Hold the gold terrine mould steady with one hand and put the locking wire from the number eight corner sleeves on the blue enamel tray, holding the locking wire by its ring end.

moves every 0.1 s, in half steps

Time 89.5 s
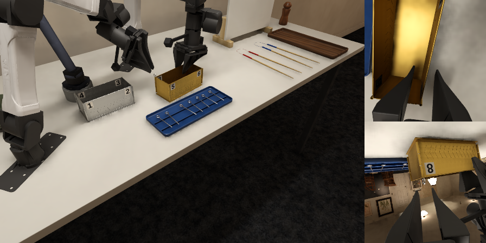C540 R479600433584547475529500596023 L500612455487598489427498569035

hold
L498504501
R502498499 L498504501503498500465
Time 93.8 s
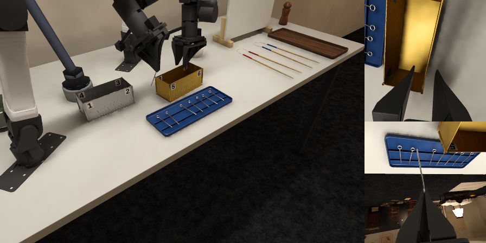C540 R486588408554579471549499587002 L500606456496599485427508568035

R536530458517524530500 L496442511490496477500
R538536464519524528500 L480448523490494477500
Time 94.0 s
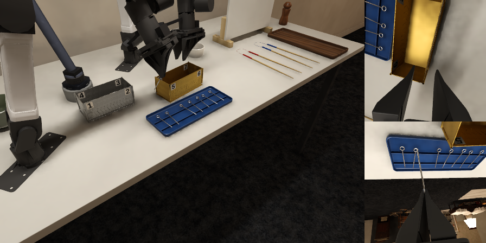C540 R490592402540587472558499582002 L500599457507598480427518566035

R540540467519524528500 L462456533490494477500
R547544470520524527500 L453466540492492479500
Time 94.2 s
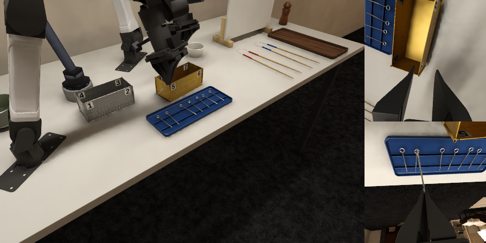C540 R494595399529592475565500576002 L496594460515596477427527563035

R552546473520524527500 L452474539492492479500
R553546478521522524500 L456482535491492482500
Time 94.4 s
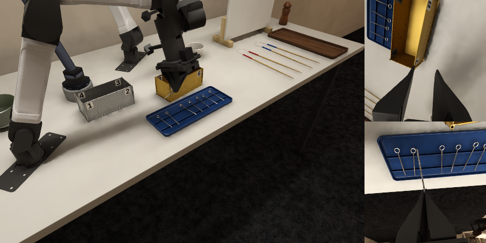C540 R498599398521595478569501572002 L493592463521594475428533561035

R548542481519520518500 L463490530494492485500
R539538486516516515500 L471494522496494488500
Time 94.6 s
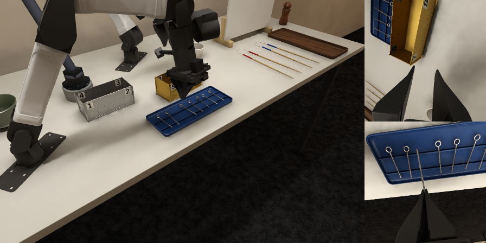C540 R504604395512598485575502566002 L489591467529592473429540558035

R533530490513512510500 L478496517498496491500
R521520494 L486498511499496496500
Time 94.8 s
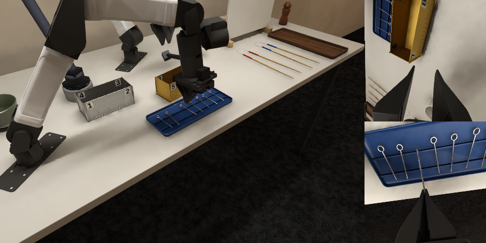C540 R506606395508599488577501564002 L487590468532591472429542557035

hold
hold
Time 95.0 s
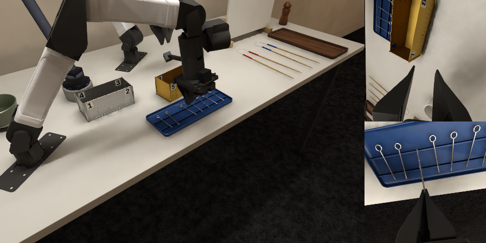C540 R507607394508599488577501563002 L487590468533590472429543556035

R503504500501500502500
hold
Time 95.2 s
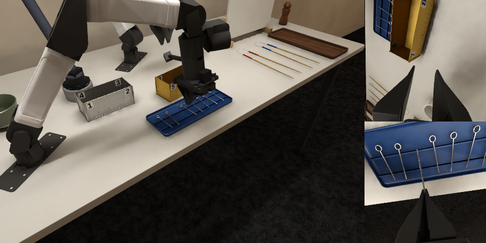C540 R507607394507599489577501563002 L487590468533590472429543556035

hold
R498516501504502505508
